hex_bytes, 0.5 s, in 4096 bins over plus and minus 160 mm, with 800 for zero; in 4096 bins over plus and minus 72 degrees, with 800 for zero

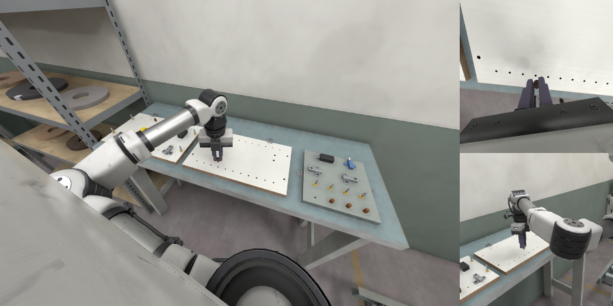R -46 440 406, 1 100 -1, 100 -1 1, 10. Base. Head 28 46. Camera 494, 0 72 70, 100 0 0

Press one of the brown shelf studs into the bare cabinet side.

8107E08D4800800800FFD800800800800800
